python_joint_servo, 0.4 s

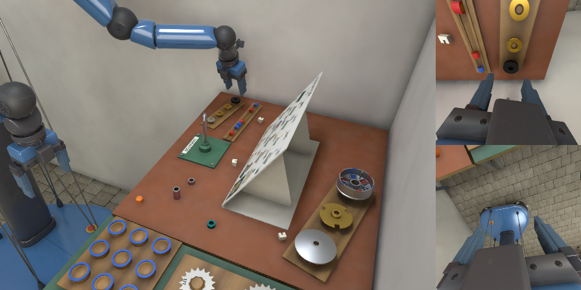R joints -17 2 110 0 -112 17, 424 -110 109, 0 0 -100, 0 -100 0, 94. L joints 32 35 54 -16 -77 -128, 561 586 81, 5 34 -94, -99 14 0, 54. Torso joints 804. Base. Camera 1098 -417 704, -41 67 -62, 85 53 1
right.servo_j([-0.297, 0.041, 1.916, 0.001, -1.956, 0.299])
right.gripper.move(0.094)
left.servo_j([0.560, 0.613, 0.945, -0.273, -1.337, -2.232])
left.gripper.move(0.054)
torso.move(0.804)
base.move(0.000, 0.000, 0.000)

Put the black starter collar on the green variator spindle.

left.servo_j([0.555, 0.642, 0.831, -0.296, -1.280, -2.124])
